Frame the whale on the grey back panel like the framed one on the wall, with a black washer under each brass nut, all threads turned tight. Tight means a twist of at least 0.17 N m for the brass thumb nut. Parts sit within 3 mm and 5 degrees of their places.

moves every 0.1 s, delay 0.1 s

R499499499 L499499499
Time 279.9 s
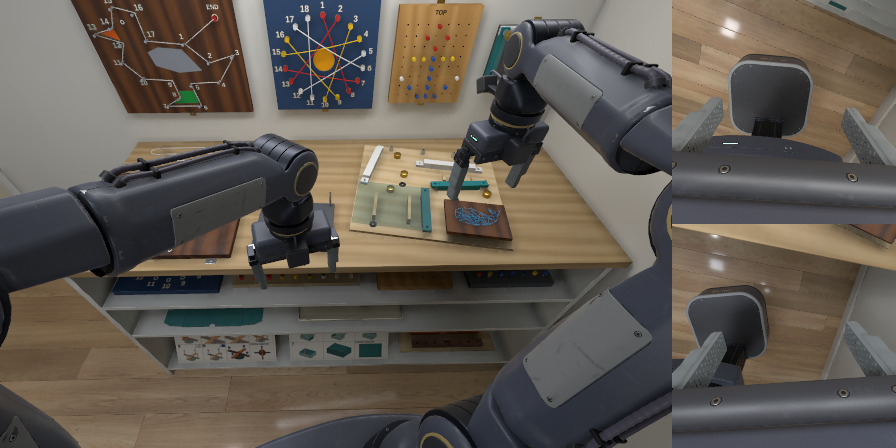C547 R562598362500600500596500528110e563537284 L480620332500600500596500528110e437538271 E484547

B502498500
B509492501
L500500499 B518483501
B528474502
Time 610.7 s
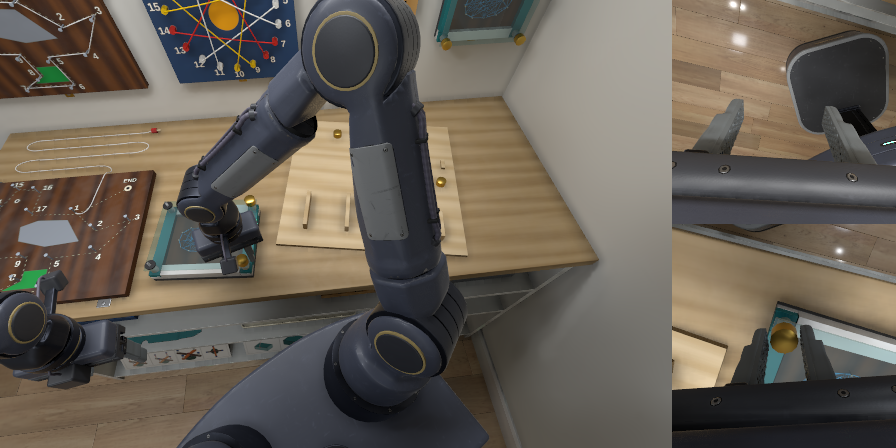C558 R448658327500600500403500474029e502543324 L406646275500600500596500526072e413534217 E464558

R501499499500555500500
R501500500500556500500
R501500500500556500500
R500500499500556500500
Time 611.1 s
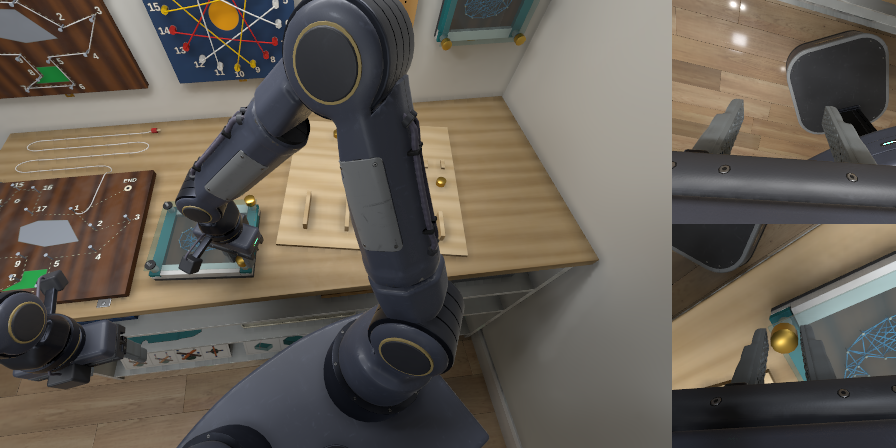C558 R448658327500600500413500550025e499540318 L406646275500600500596500526072e413534217 E464558

R501499499500557500500
R500499499500555500500
R500500499500555500500e488497480
R500500499500556500500
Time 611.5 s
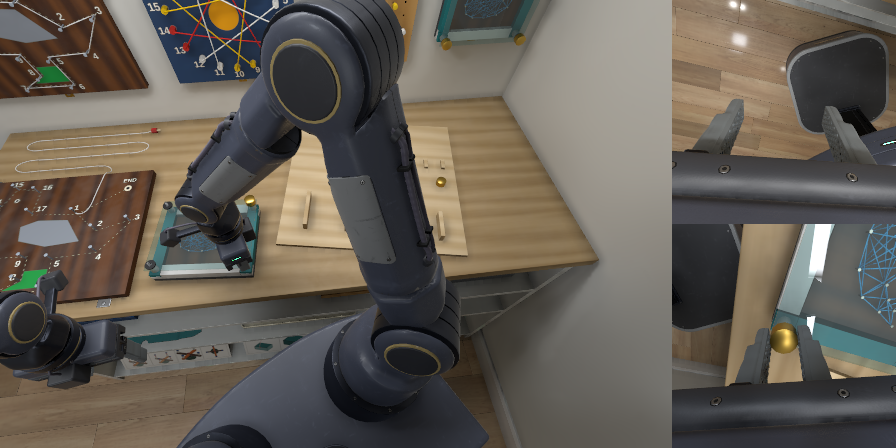C558 R448658326500600500476500597024e495539311 L406646275500600500596500526072e413534217 E464558

R500500499500556500500
R500500500500556500500
R500500500500556500500
R500500500500556500500
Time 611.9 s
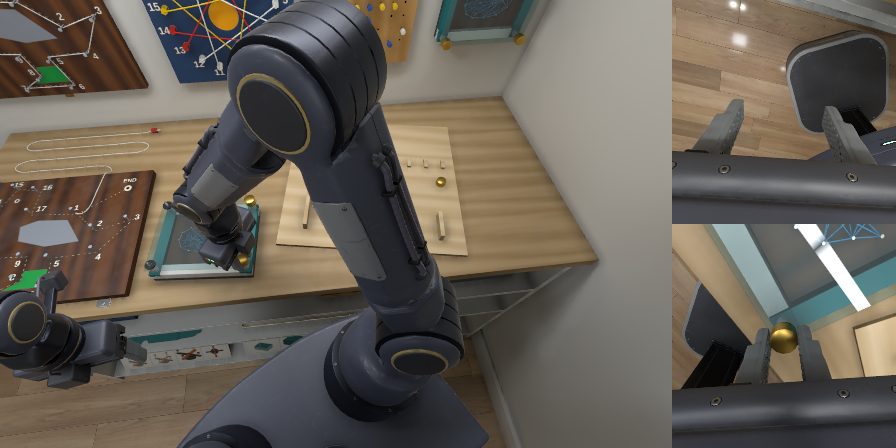C558 R448658327500600500552500585024e490538303 L406646275500600500596500526072e412534218 E464558

R500500500500556500500
R500500500500557500500
R501500500500556500500e485503477
R501500500500556500500
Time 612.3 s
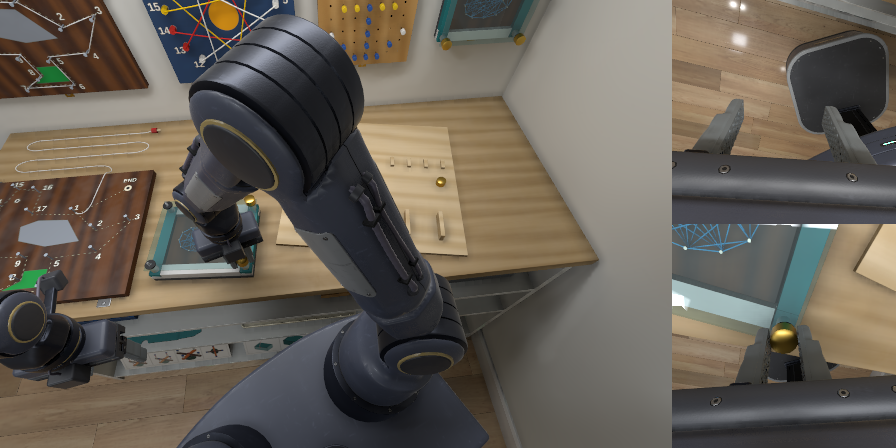C558 R448658326500600500598500522024e485539295 L406646275500600500596500526072e412534218 E464558

R501500500500556500500
R501500500500556500500
R501500500500555500500
R501500500500556499500
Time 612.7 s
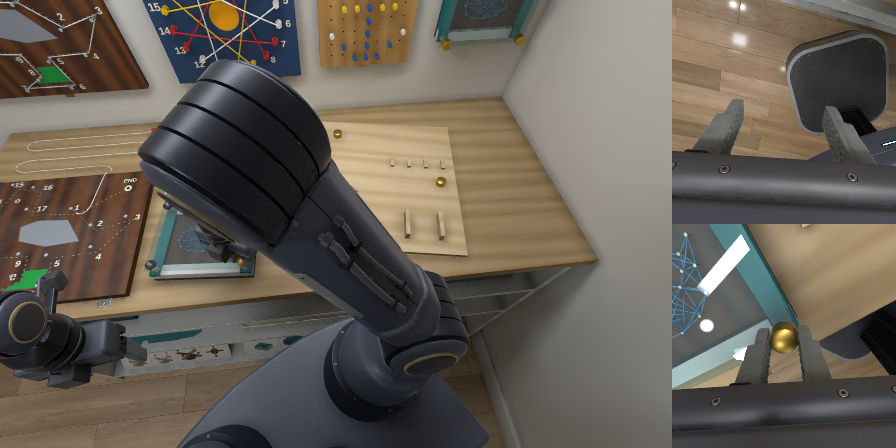C558 R448658327500600499584500446024e480541286 L406646275500600500596500526072e413534218 E464558

R501500500500557499500
R501500500500556499500
R501500500500552500500e483514475
R501500500501533500500
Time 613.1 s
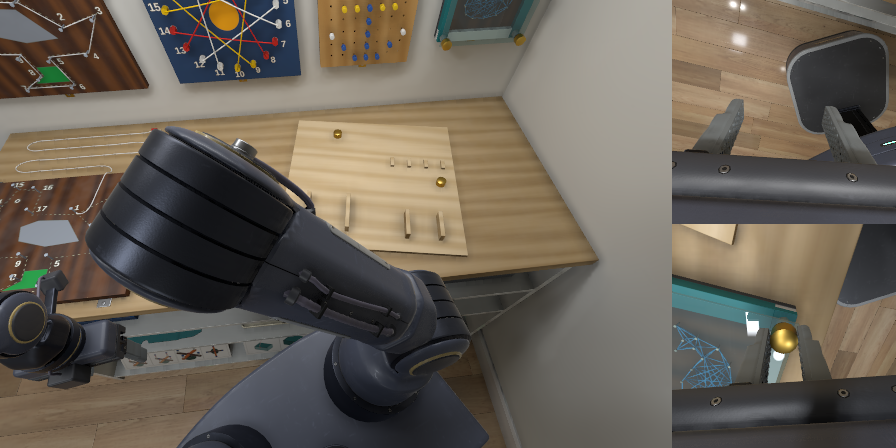C558 R448658327500600499519499402024e473546276 L406646275500600500596500526072e413534218 E464558

R501500500501514500500
hold
hold
R502500500500497500510
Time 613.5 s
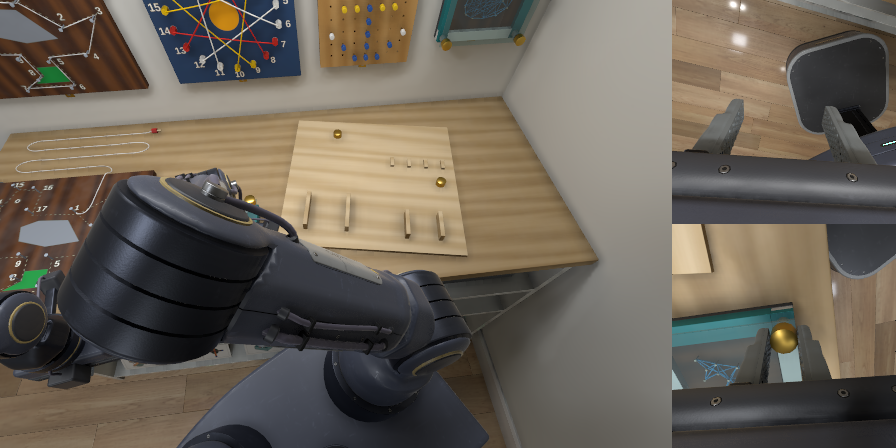C558 R447658327500600500498500400024e472547274 L406646275500600500596500526072e412534218 E464558

R502500500500492500505
R502500500500475500500
R502500500500458500500
R501500499500448500500
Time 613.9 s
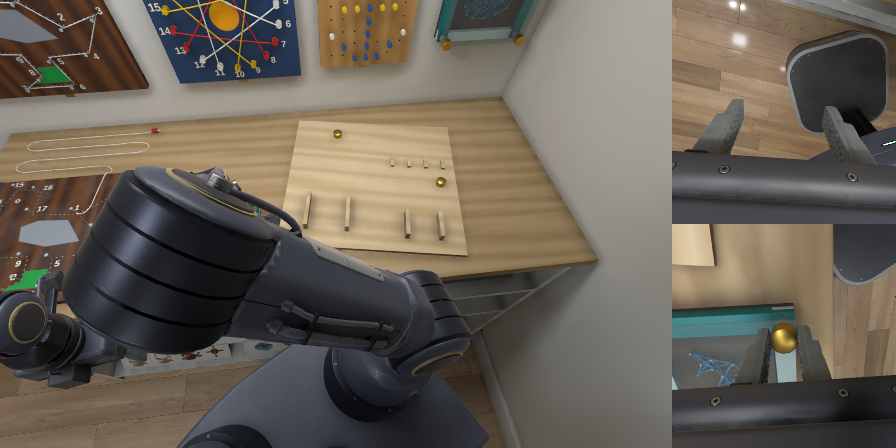C558 R448658327500600500522500402029e474545278 L406646275500600500596500526072e413534218 E464558

R501499499500446500500
R501499499500445500500
R501499500500445501500
R501499500500446501500
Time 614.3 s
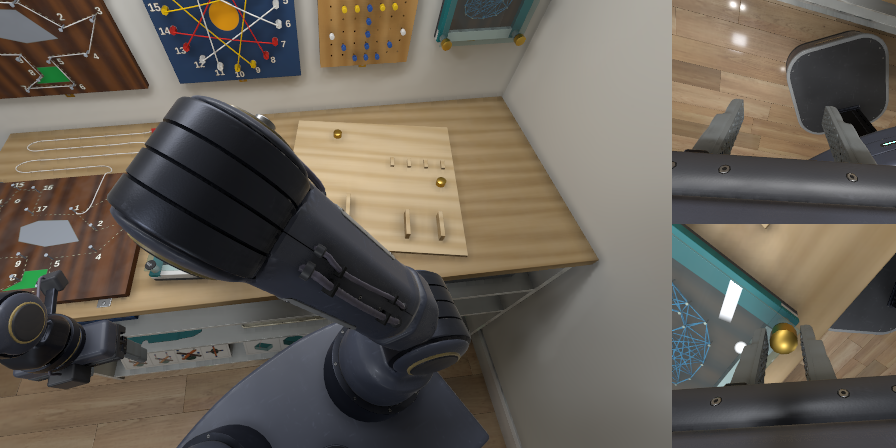C558 R448658326500600500584500445029e481541287 L406646275500600500596500526072e413534218 E464558

R501499500500446500500
R501500500500447500500
R501500499500446500500
R501499499500446500500
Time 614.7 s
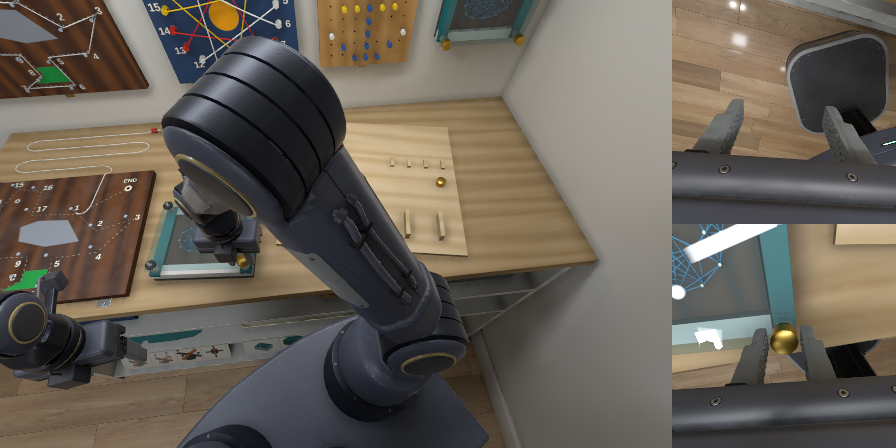C558 R448659327500600500598500519029e486539297 L406646275500600500596500526072e413534218 E464558

R501499499500445500500
R501499500500446500500
R501499500500446500500
R501499500500446500500e509501516
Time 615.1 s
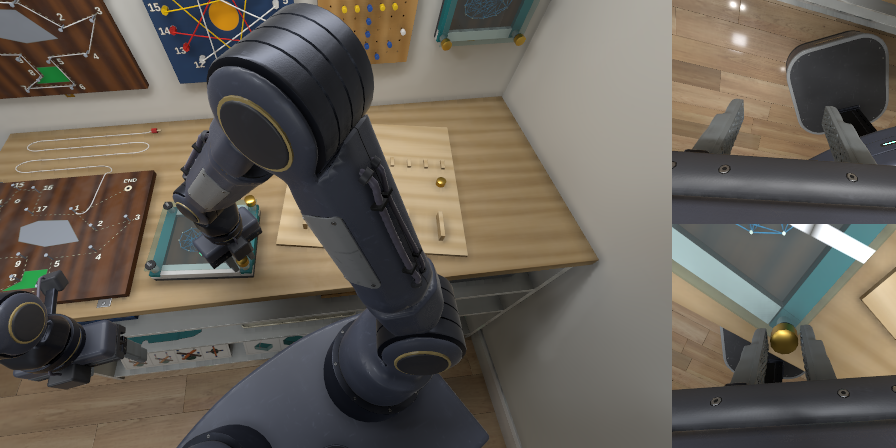C558 R448658326501600500556500583029e491538305 L406646275500600500596500526072e413534218 E464558

R501500500500446501500
R501500499500445501500
R501500499500445500500
R501499500500445500500
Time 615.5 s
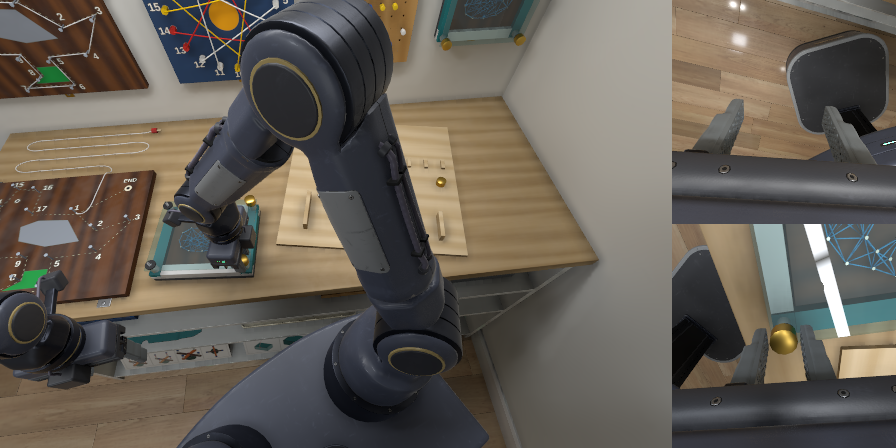C558 R448658326500600500482500598029e495539312 L406646275500600500596500526072e413534217 E464558

R501499500500446500500
R501499500500446500500
R501500499501446500500
R501500500500445501500
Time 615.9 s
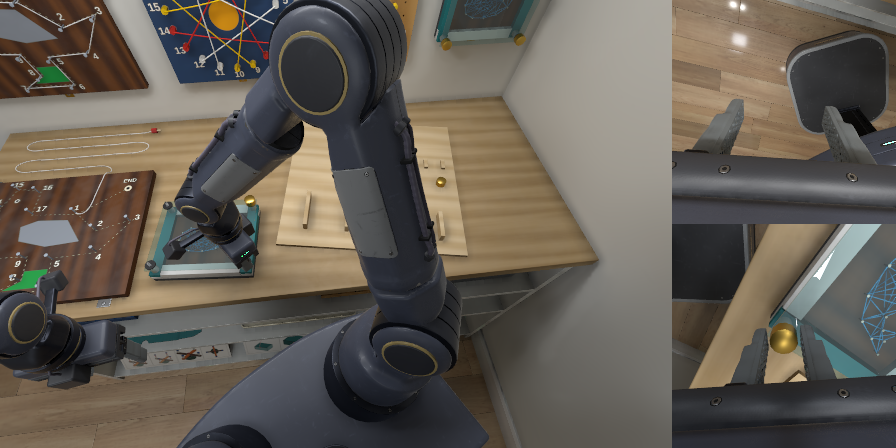C558 R448658327501600500418500558029e499541319 L406646275500600500596500526072e413534217 E464558

R501499499500446500500e507505513
R501499500500446500500
R500499499500450500500
R501500499500468501500
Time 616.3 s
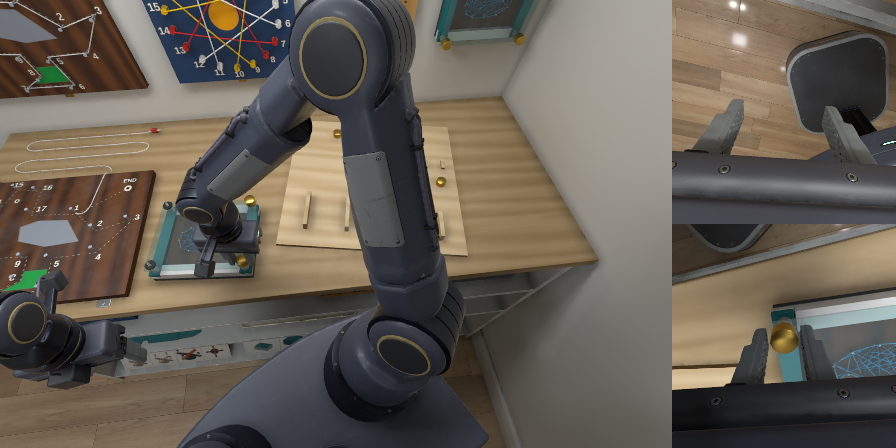C558 R448658327500600500401500484029e502543325 L406646275500600500596500526072e413534217 E464558

hold
R501500499500498500500
hold
hold
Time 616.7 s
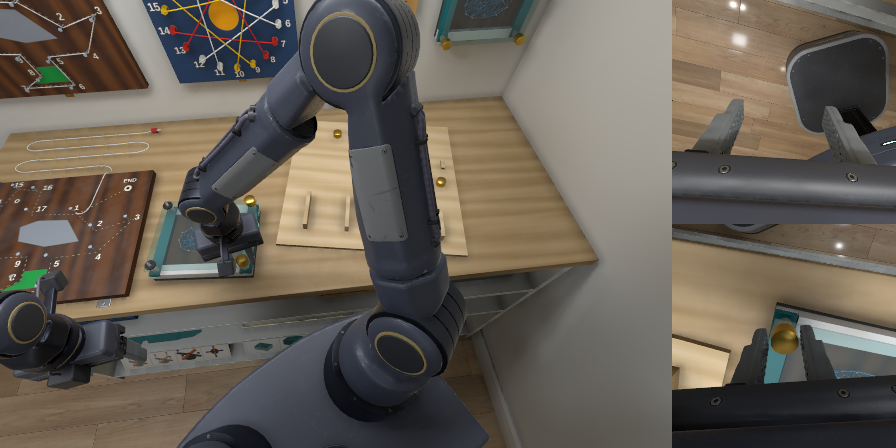C558 R448658326500600500406500465029e502544326 L406646275500600500596500526072e413534217 E464558

R501499500500503500471
R501499500500508500500
R501499500500525500500
R501500499500544500500
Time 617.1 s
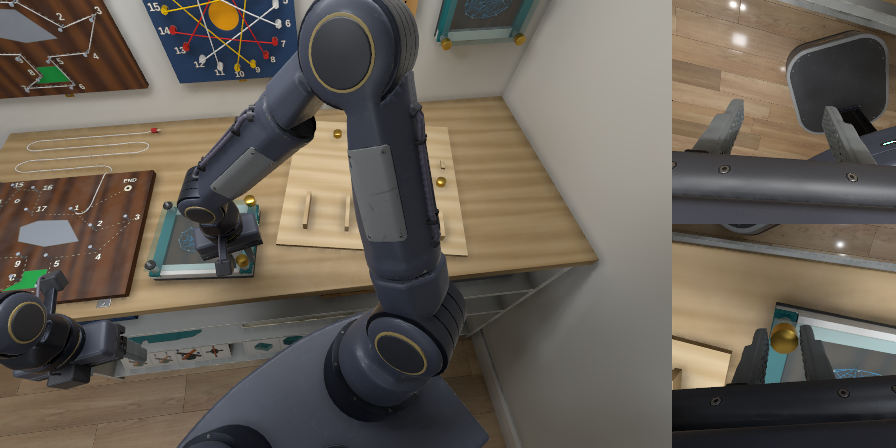C558 R448658327500600500404500473024e502543325 L406646275500600500596500526072e413534217 E464558

R501500499500555500500
R501500499500556500500
R501500499500556500500e489494481
R501500499500556500500
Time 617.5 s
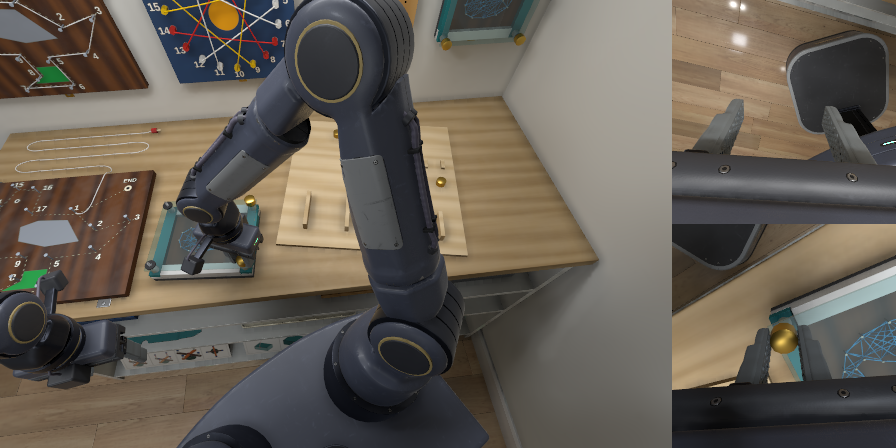C558 R448658327500600500412500547024e499541318 L406646275500600500596500526072e413534217 E464558

R500500499500556500500
R500500499500556500500
R500500499500556500500
R500500499500556500500
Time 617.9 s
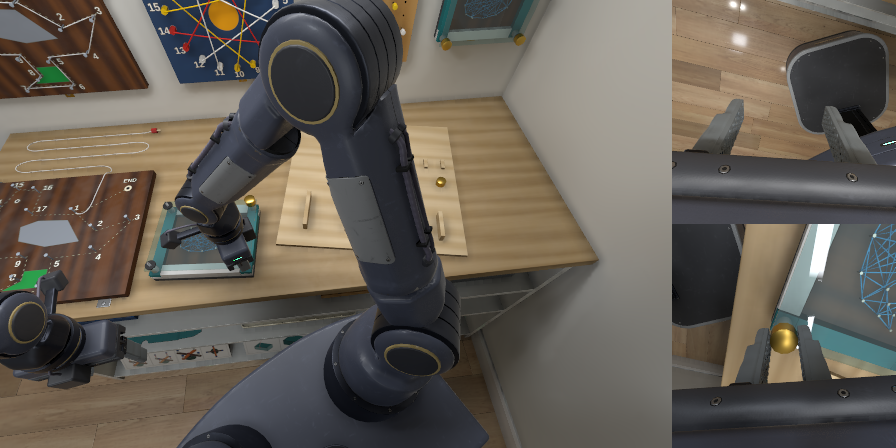C558 R448658327500600500472500596024e495539311 L406646275500600500596500526072e412534218 E464558

R500500499500556500500
R500500499500556500500
R500500500499556500500
R500500500499555500500e487501479
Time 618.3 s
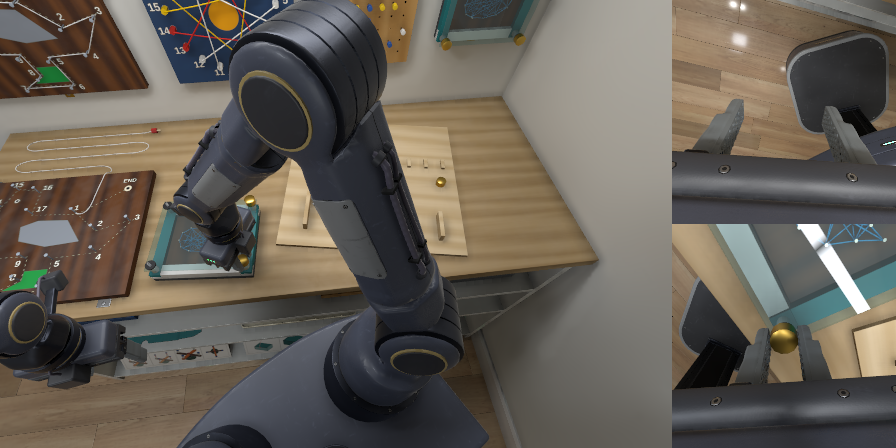C558 R448658326500600500550500587024e490538304 L406646275500600500596500526072e412534218 E464558

R500500500500556500500
R500500500500557500500
R500500500500556500500
R501500500500556500500
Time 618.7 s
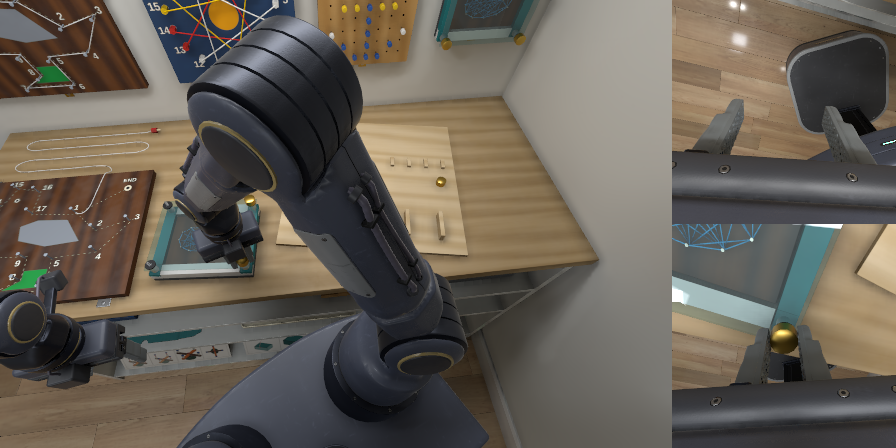C558 R448658327500600499597500525024e485539295 L406646275500600500596500526072e413534218 E464558

R501500500501557500500
R501500500501556499500
R501501500500556499500
R501501500500554500500
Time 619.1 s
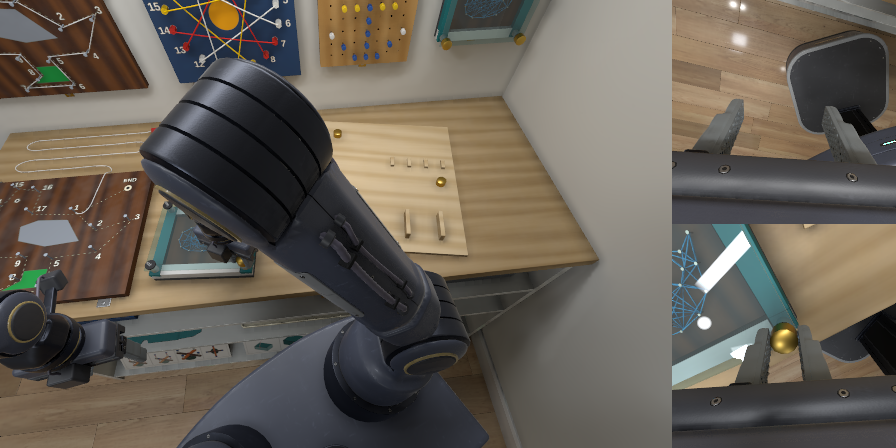C558 R448658327500600500585500447024e480541286 L406646275500600500596500526072e413534217 E464558

R501500500500545500500
R501500500500534500500
R501500500500525500500
R501500500500518500500
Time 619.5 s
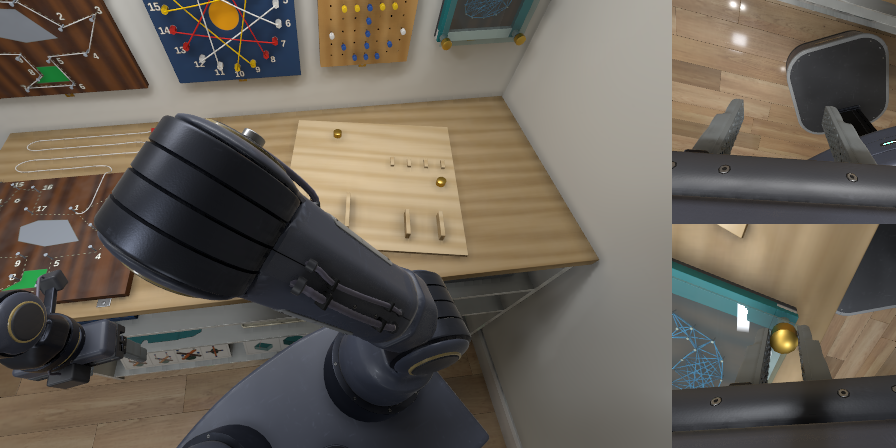C558 R448658327500600500541500409024e476544280 L406646275500600500596500526072e413534218 E464558

R501500500500512500500
R501500500500508500500
R501500500500504500500
hold
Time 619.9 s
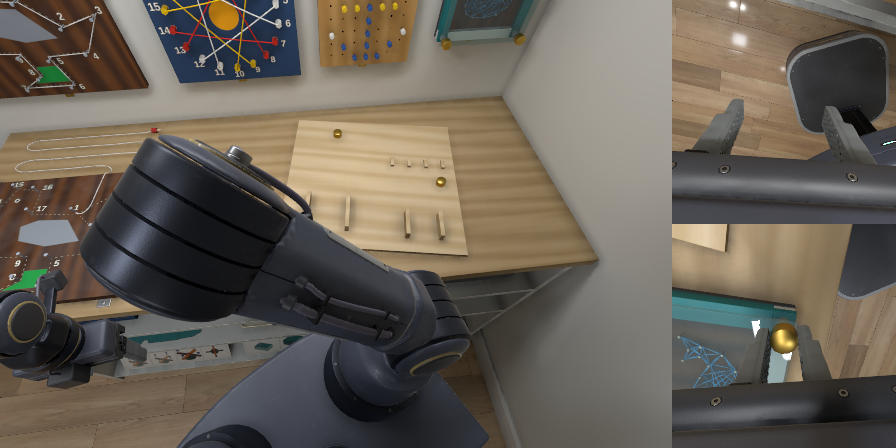C558 R448658327500600500525500403024e475544278 L406646275500600500596500526072e413534218 E464558

hold
R501500500500506500500
R501500500500511500500e494505492
R501500500500512500500
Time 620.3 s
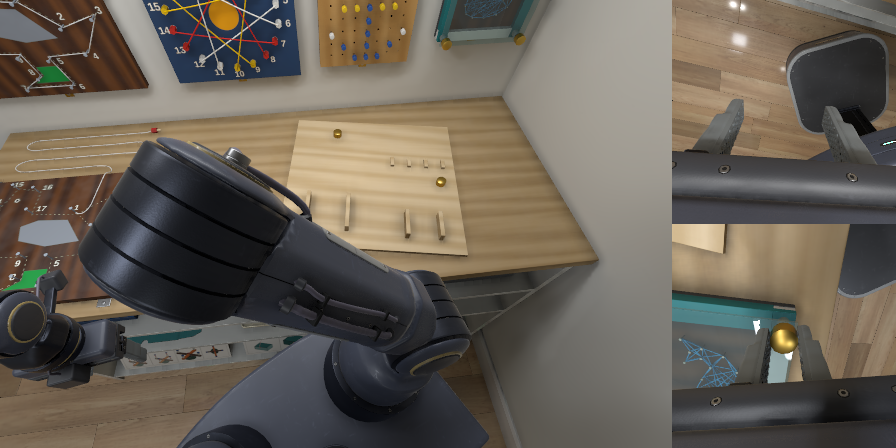C558 R448658327500600500520500402024e474545277 L406646275500600500596500526072e413534218 E464558

R501500500500509500500
R501500499500505500500
hold
hold
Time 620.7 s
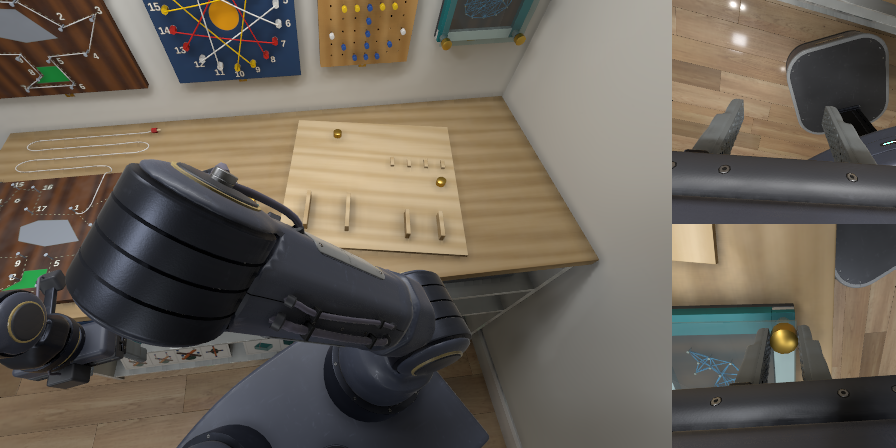C558 R448658327500600500509500400024e473546275 L406646275500600500596500526072e413534218 E464558

R501500500500506500500
R501500500500511500500
R501500500500512500500
R501500499500509500500
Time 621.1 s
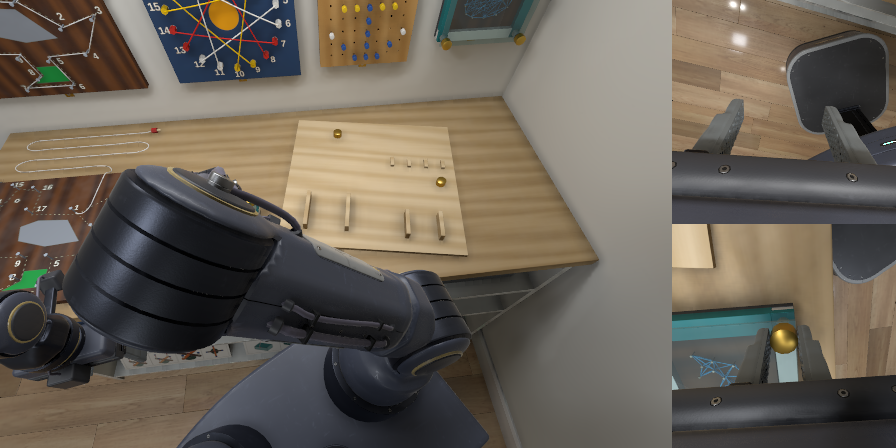C558 R448658327500600500500500400024e472547274 L406646275500600500596500526072e413534218 E464558

R501500499500505500500
hold
hold
R501500499500506500500
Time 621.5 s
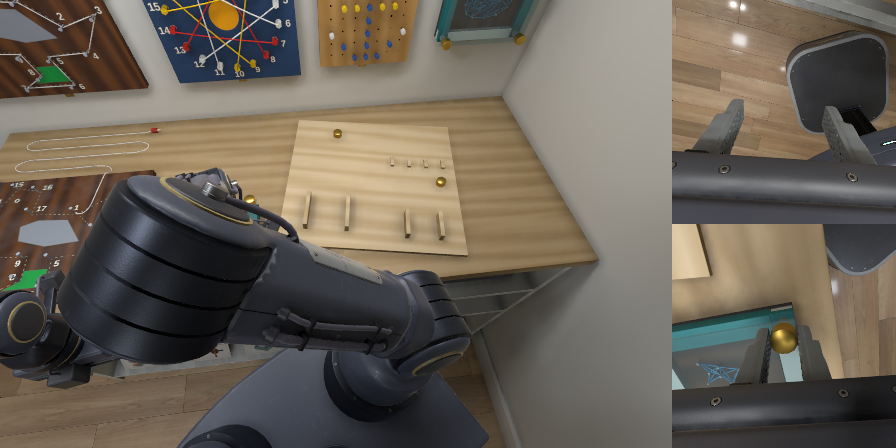C558 R448658327500600500494500400024e472547273 L406646275500600500596500526072e413534217 E464558

R501500499500511500500
R501500499500512500500
R501500499500509500500
R501500499500505500500
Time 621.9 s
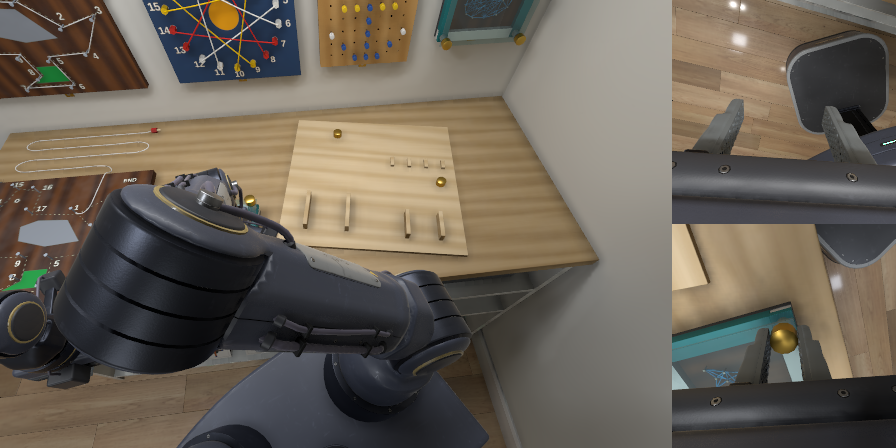C558 R448658327500600500481500402024e471548272 L406646275500600500596500526072e413534217 E464558

hold
hold
R501500499500506500500
R501500499500511500500
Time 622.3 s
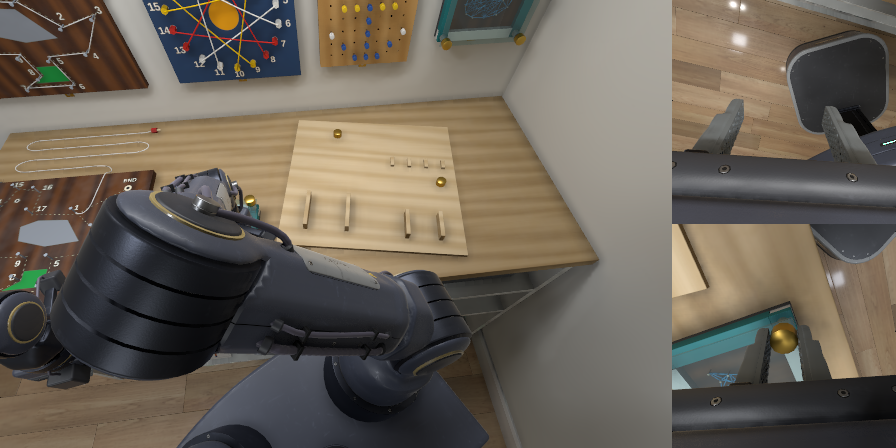C558 R448658327500600500477500403024e470549271 L406646275500600500596500526072e413534217 E464558

R501500499500512500500
R501500499500509500500
hold
R501500499500502500500
